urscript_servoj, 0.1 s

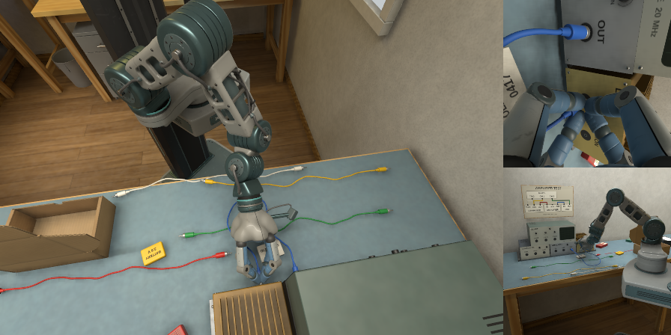R joints 83 -92 47 116 45 -19 97, 574 -316 62, 61 -58 -54, -20 -78 60, 5, tips 0 -16 154, 8 0 152, 0 9 152, -15 0 154. Torso joints 578. Base. Camera 606 -381 664, -33 41 -85, 79 61 -1
servoj([1.4461, -1.5970, 0.8123, 2.0183, 0.7769, -0.3367, 1.6970])
rq_move(246)
set_thumb([0.000, -0.016, 0.154])
set_index([0.008, 0.000, 0.152])
set_middle([0.000, 0.009, 0.152])
set_ring([-0.015, 0.000, 0.154])
set_torso([0.578])
set_base([0.000, 0.000, 0.0000])

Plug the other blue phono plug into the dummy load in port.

servoj([1.4359, -1.5513, 0.8323, 1.9763, 0.7615, -0.3517, 1.6604])
rq_move(255)
set_thumb([0.000, 0.006, 0.141])
set_index([-0.019, 0.000, 0.130])
set_middle([0.000, -0.018, 0.131])
set_ring([0.018, 0.000, 0.129])
set_base([0.000, 0.000, -0.0006])
